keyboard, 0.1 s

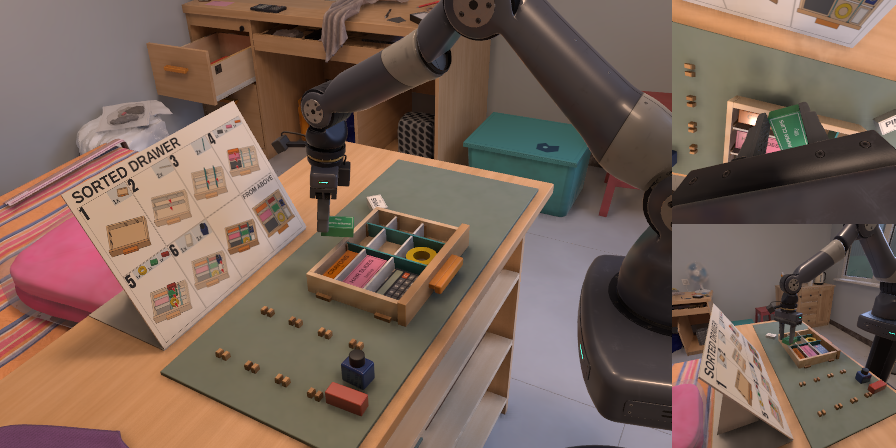R -67 634 1028, -11 99 0, 3 0 100, 41. Base. Camera 741, -4 53 85, 100 7 0

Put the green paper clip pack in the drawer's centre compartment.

> d10 w2 i1 e10 j1 x5
